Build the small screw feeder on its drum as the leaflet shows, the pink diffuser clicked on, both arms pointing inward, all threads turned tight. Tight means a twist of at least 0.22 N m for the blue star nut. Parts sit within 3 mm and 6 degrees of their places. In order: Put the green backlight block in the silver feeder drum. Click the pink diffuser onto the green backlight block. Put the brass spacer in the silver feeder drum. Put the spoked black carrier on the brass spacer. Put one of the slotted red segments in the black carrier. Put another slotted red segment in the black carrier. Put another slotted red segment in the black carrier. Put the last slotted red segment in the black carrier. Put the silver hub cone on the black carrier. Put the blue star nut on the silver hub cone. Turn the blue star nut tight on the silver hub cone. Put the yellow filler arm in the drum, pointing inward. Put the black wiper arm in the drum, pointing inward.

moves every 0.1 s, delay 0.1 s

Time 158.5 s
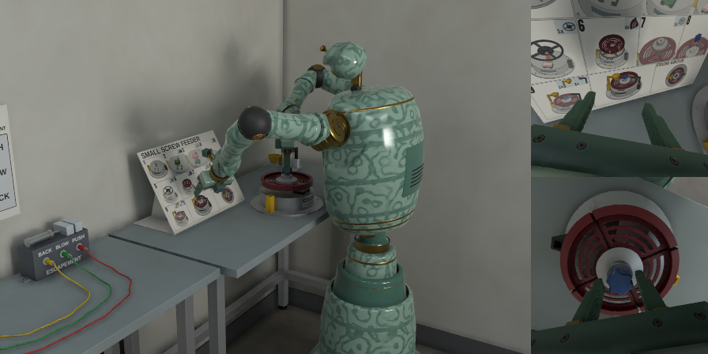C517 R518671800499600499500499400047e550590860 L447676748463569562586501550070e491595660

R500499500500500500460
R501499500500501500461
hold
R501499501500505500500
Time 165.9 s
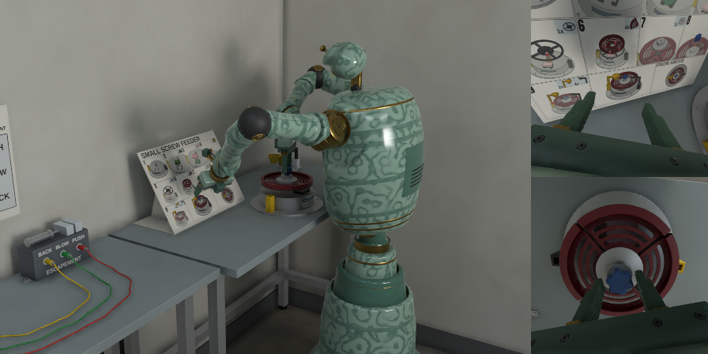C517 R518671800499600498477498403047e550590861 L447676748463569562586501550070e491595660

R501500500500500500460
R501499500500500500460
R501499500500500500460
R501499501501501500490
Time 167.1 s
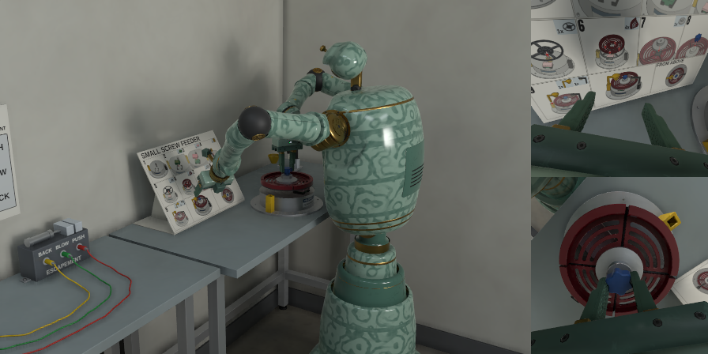C517 R518671800499600499409499458033e550594862 L447676748463569562586501550070e491595660

R500499500499553499500
R500499500499553499500
R499499500499551499500
R499499500499540499500
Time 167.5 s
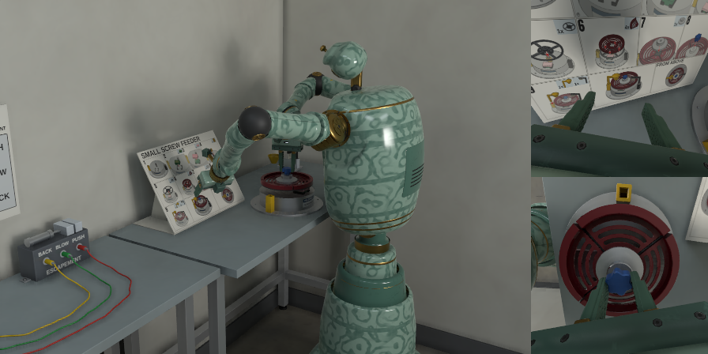C517 R519671800499600499407499536033e550598863 L447676748463569562586501550070e491595660

R499499500499526499500
R499499500499519499500
R499499500499518499500
R498499500499518499500
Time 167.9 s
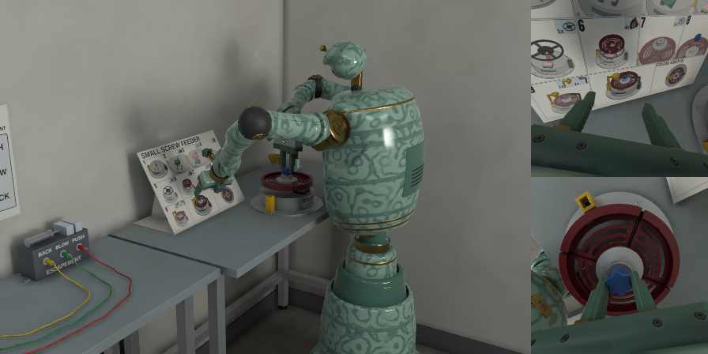C517 R519671800499600499433500574033e550601864 L447676748463569562586501550070e491595660

R498499500499519499500
R498500500499531500500
R498500500499545500500
R498500500499551499500
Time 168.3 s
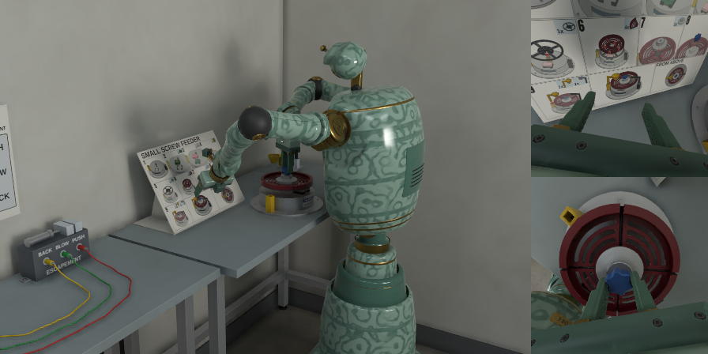C517 R519671800499600499463500593033e549603864 L447676748463569562586501550070e491595660

R498500500499553499500
R498500501499553500500
R498500501499553500500
R498500501499554500500e501519503
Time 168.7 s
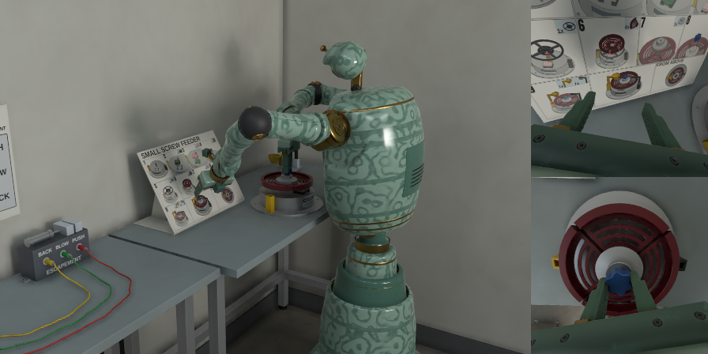C517 R519671800499600500540501592033e549608865 L447676748463569562586501551070e491595660

R498500501499553500500
R498500501499553500500
R499500502499553500500
R499500502499553500500
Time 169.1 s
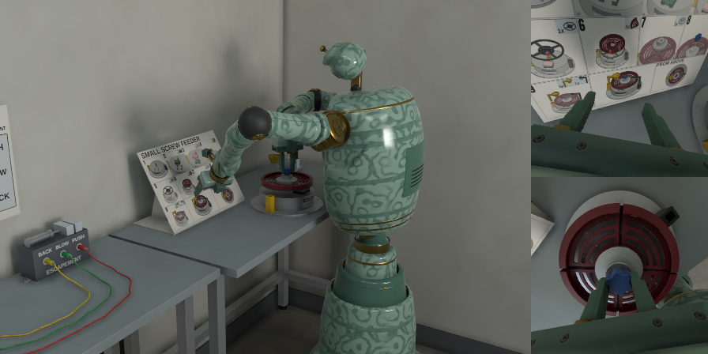C517 R518671799499600500594501535033e549615865 L447676748463569562586501551070e491595660

R499500502499554500500
R500500502499554500500
R500500502499551499500
R500500502499533499500
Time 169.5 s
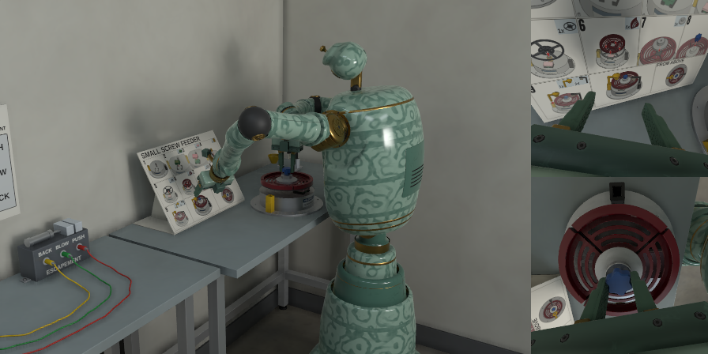C517 R518671799499600499590500456033e550622865 L447676748463569562586501551070e491595660

hold
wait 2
R500500501500500500500
hold
hold
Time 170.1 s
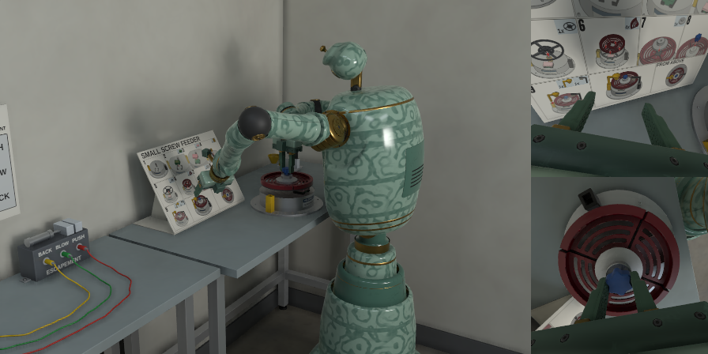C517 R518671799499600499573500431033e550625865 L447676748463569562586501550070e491595660

hold
R500500500500500500500
hold
hold
hold
R500500500500500500500
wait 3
R500500500500500500514
hold
hold
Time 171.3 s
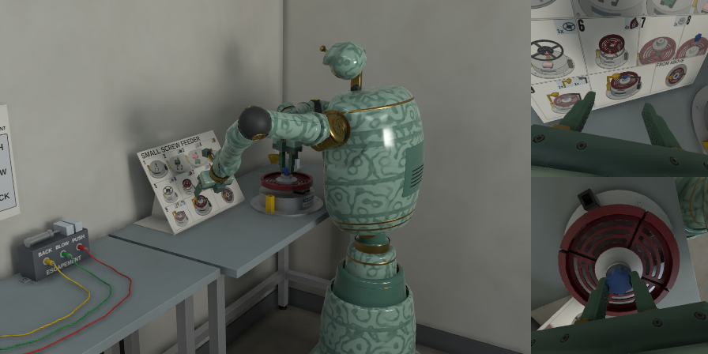C517 R518671799499600499572500431033e550625865 L447676748463569562586501550070e491595660

hold
R501499500500498500500
R501499500500481500500
R501499501500460500500
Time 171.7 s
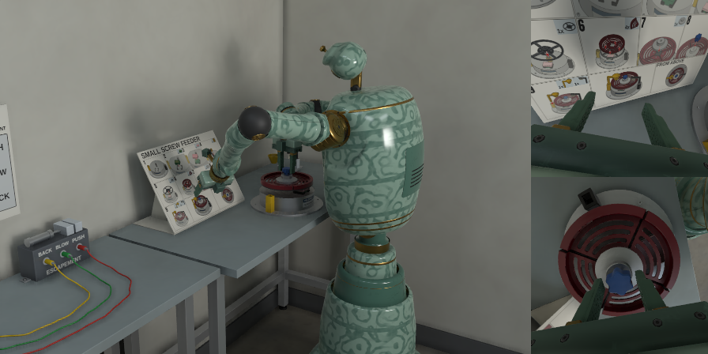C517 R518671799499600499573500432047e550625865 L447676748463569562586501551070e491595660

R501499501500449500500
R500500501500447500500
R500500500500447501500
R501499500500448501500
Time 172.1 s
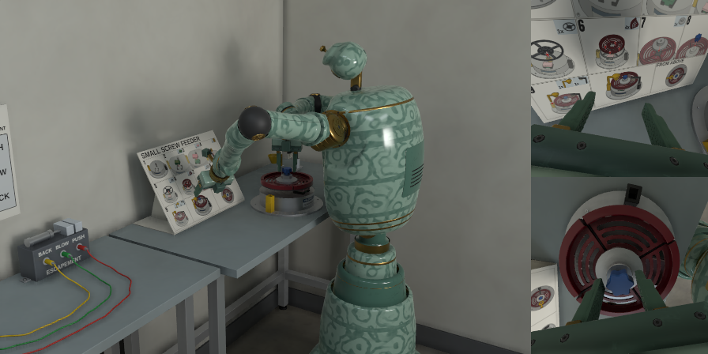C517 R518671800500600499600500495047e549618866 L447676748463569562586501550070e491595660

R501499500500448500500
R500499500500447500500
R500499500500447501500
R501500500500447501500
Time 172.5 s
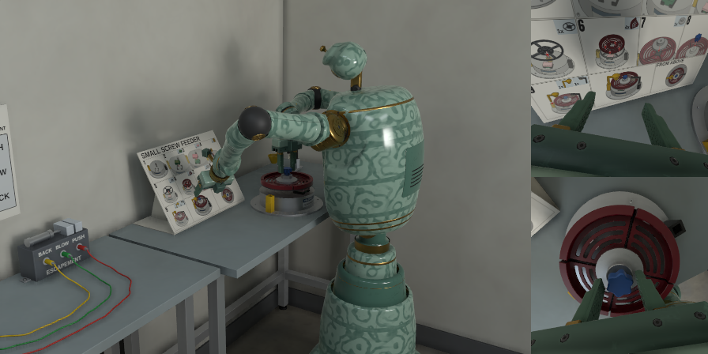C517 R518671800500600499573501568047e549611865 L447676748463569562586501551070e491595660

R501500500500448501500
R500499500500448501500
R500499500500447500500
R500499500500447500500
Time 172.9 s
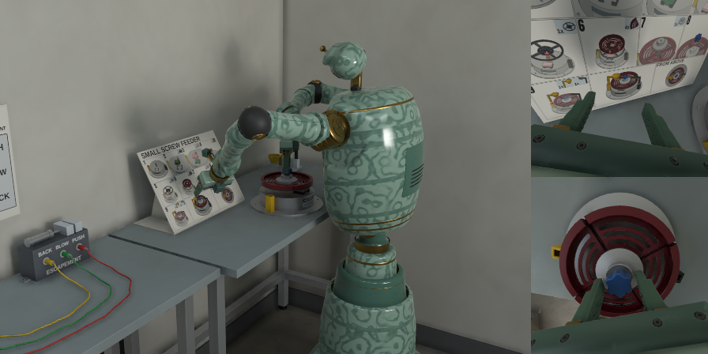C517 R518671800499600499502501600047e549605865 L447676748463569562586501551070e491595660

R500499500500447501500
R501499500500447501500
R501500500500448500500
R500500500500448500500
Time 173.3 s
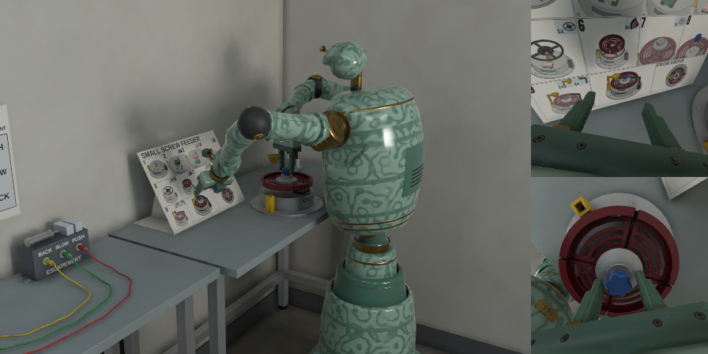C517 R518671800499600499429500570047e549600864 L447676748463569562586501551070e491595660

R500500500500447501500
R501499500500447501500
R501499500500447500500
R500499500500447500500
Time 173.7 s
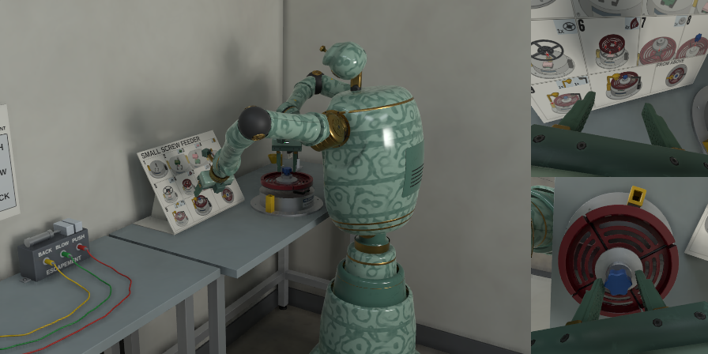C517 R518671800499600499400499498047e550596862 L447676748463569562586501551070e491595660

R500500500500447501500
R501500500500448501500
R501499500500448501500
R500499500500449500500
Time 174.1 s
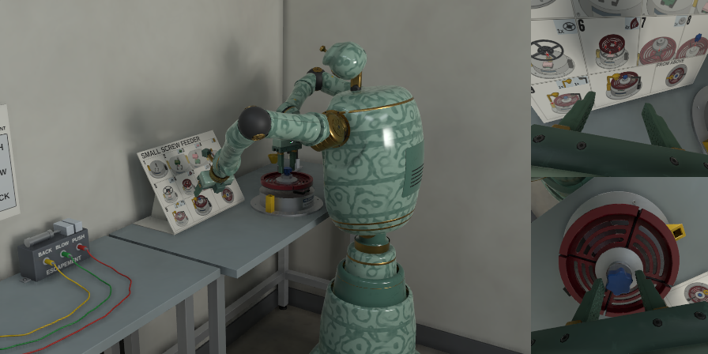C517 R518671800499600499432498427047e550592861 L447676748463569562586501550070e491595660

R500499500501465500500
R500500500500486500500
hold
R501500500500500500460
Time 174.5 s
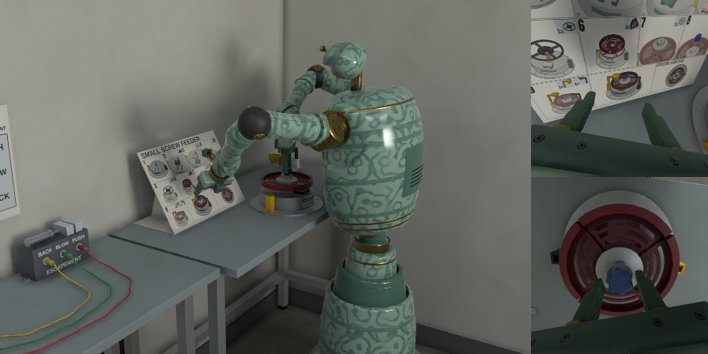C517 R518671800499600499477499403047e550590860 L447676748463569562586501551070e491595660

R501499500500500500460
R501499500501501500466
hold
R501499500500502500500
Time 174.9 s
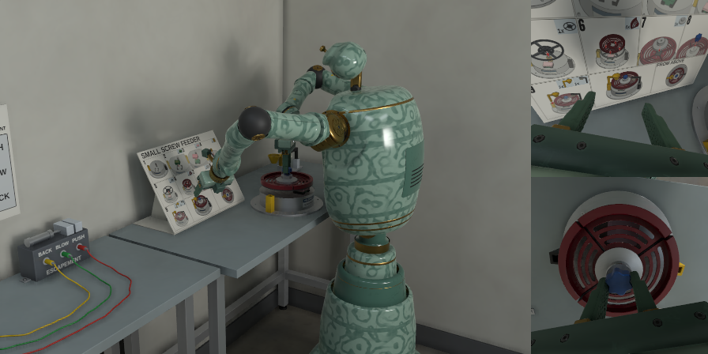C517 R518671800499600499477498403033e550590860 L447676748463569562586501551070e491595660

R501499501500518500500
R501499501500539499500
R501499500500550499500
R501499500500553499500
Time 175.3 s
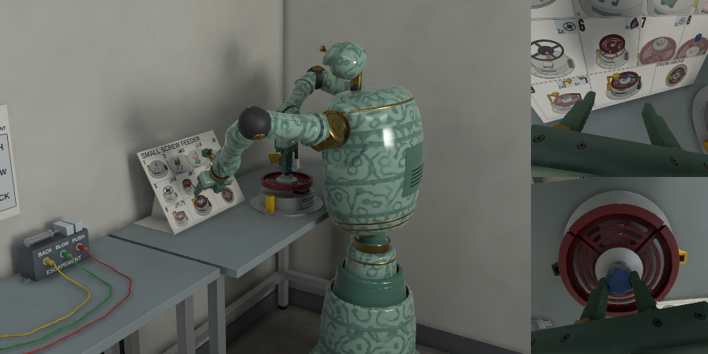C517 R518671800499600499450498413033e550591861 L447676748463569562586501551070e491595660

R501499500500553499500
R500499500499552499500
R500499499499553499500
R500499499499553499500e499512503
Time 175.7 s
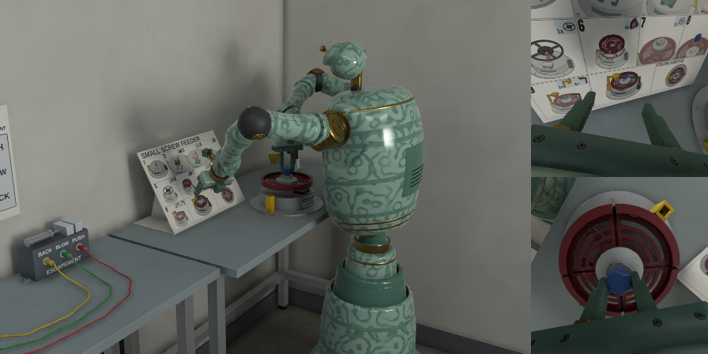C517 R518671800499600499403499475033e550594862 L447676748463569562586501550070e491595660

R499499499499553499500
R499499499499553499500
R499499499499553499500
R499499499499553499500
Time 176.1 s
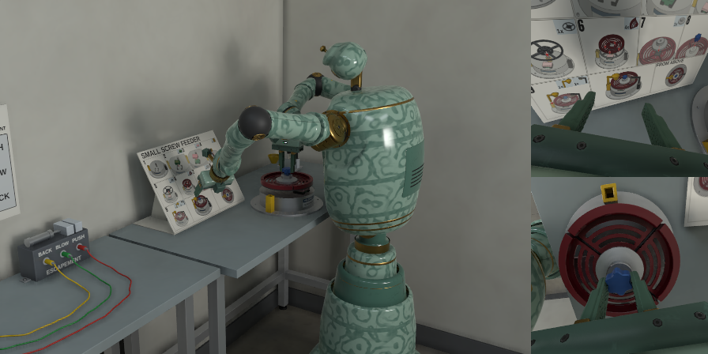C517 R519671800499600499415499553033e550599864 L447676748463569562586501550070e491595660

R498499500499553499500
R498499500499552499500
R498499500499540499500
R498499500499526500500
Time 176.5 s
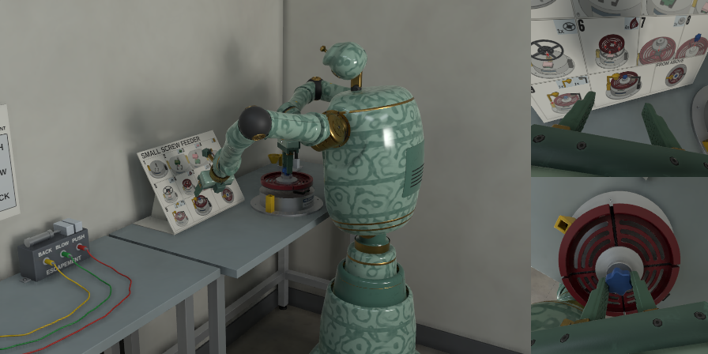C517 R519671800499600500479500598033e549603864 L447676748463569562586501551070e491595660

R498499500499520500500
R498499500499518500500
R498499501499517500500
R498499501499518500500
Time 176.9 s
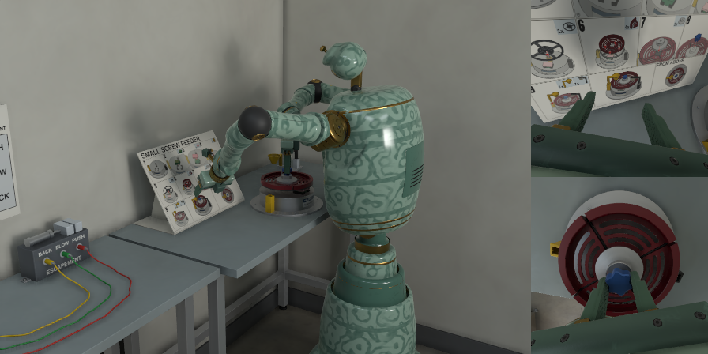C517 R519671800500600500513500599033e549605865 L447676748463569562586501550070e491595660

R498499501499530500500
R498499501499544500500
R498499501499551500500
R498499501499553500500e502519504
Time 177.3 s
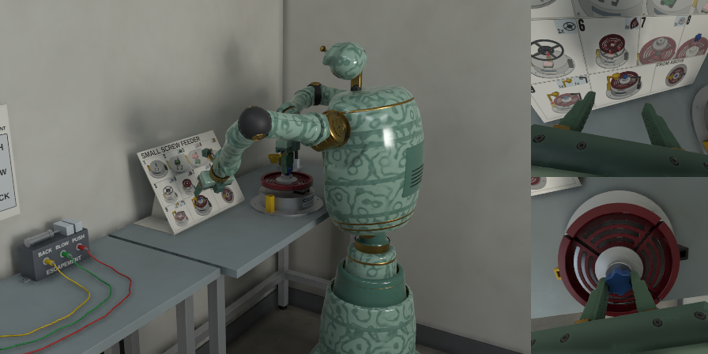C517 R519671799500600500556500583033e549609865 L447676748463569562586501551070e491595660

R498499501499553500500
R498499502499553500500
R499499502499553500500
R499499502499553500500
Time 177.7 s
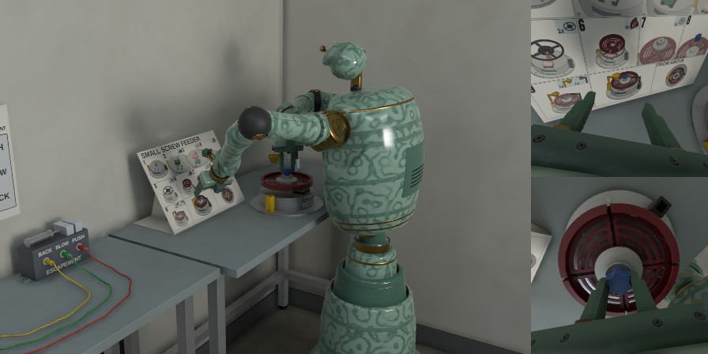C517 R518672799500600499599500517033e549616865 L447676748463569562586501551070e491595660

R499499502499553500500
R500499502499551500500
R500499502500535500500
hold
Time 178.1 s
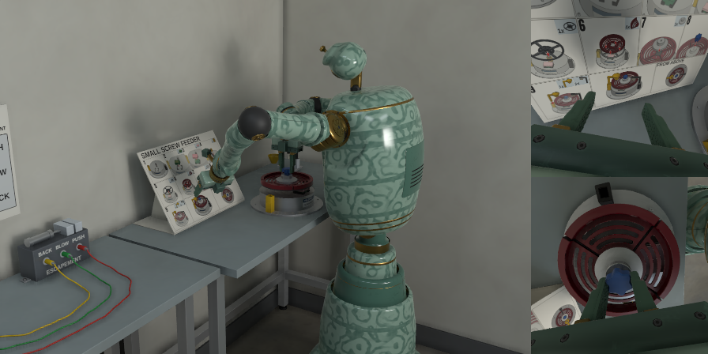C517 R518672799499600499581500442033e550623865 L447676748463569562586501551070e491595660

hold
R501499502500500500500
hold
R501500501
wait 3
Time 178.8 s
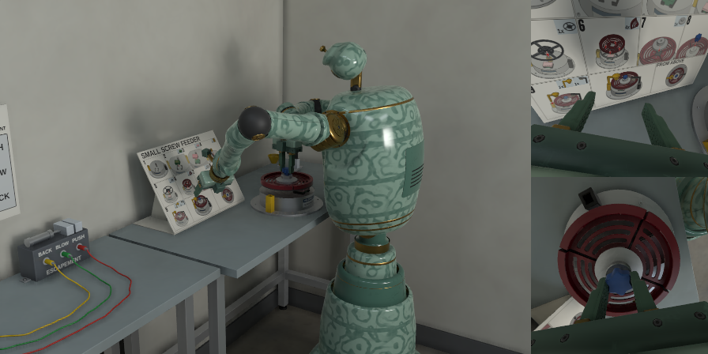C517 R518672799499600499573500432033e550624865 L447676748463569562586501550070e491595660

R501500500500500500500
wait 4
R501500500500500500514
hold
hold
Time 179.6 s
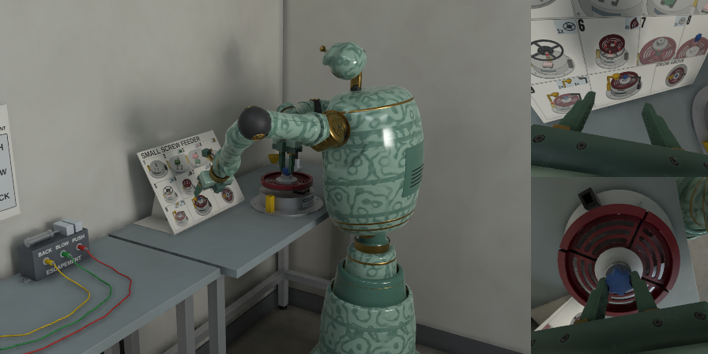C517 R518672799499600499573500432046e550624865 L447676748463569562586501550070e491595660

R500499500
R500499500500489500500
R500499501500468500500
R500499501500453500500
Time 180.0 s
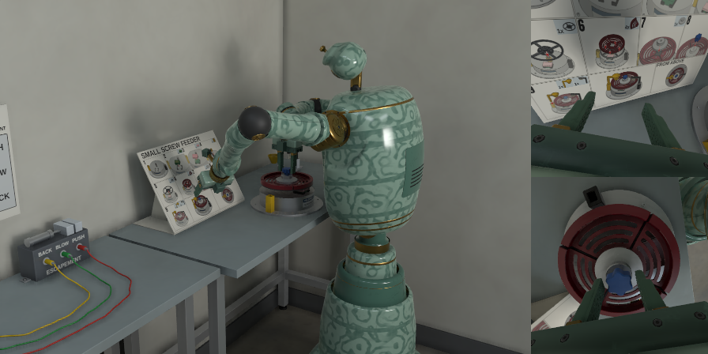C517 R518672799499600499582500442047e549624865 L447676748463569562586501550070e491595660

R500499501500448501500
R501499500500447501500
R501500500500447500500
R501500500500447500500
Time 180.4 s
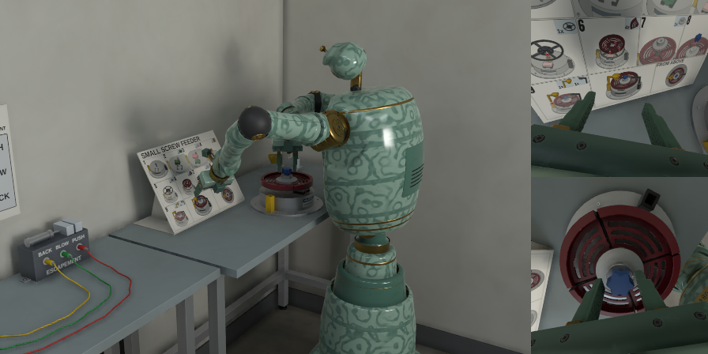C517 R518671800499600499599501517047e549617866 L447676748463569562586501550070e491595660

R500499500500447501500
R500499500500447501500
R501499500500447500500
R501499500500448500500
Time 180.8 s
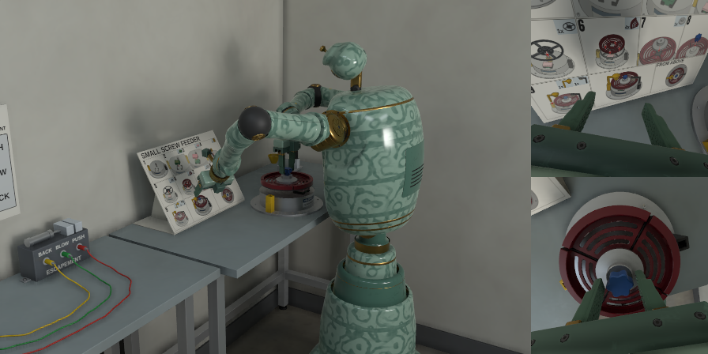C517 R518672800499600499555501583047e549610866 L447676748463569562586501551070e491595660

R500499500500448501500
R500499500500447501500
R500499500500447501500
R500500500500448501500
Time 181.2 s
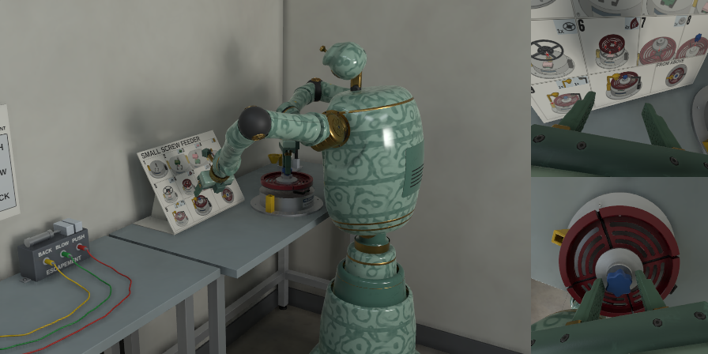C517 R518671800499600499478501598047e549604865 L447676748463569562586501551070e491595660

R501500500500448500500
R501499500500447500500
R500499500500447501500
R500500500500447501500
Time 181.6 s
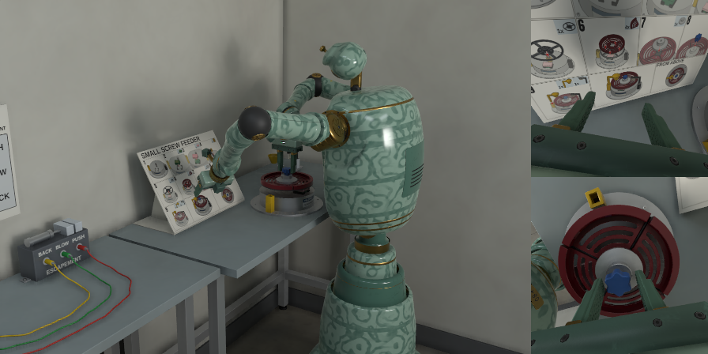C517 R518671800499600499415500552047e549599863 L447676748463569562586501551070e491595660

R500499500500447500500
R501499500500448500500
R501499500500448501500
R501500500500447501500
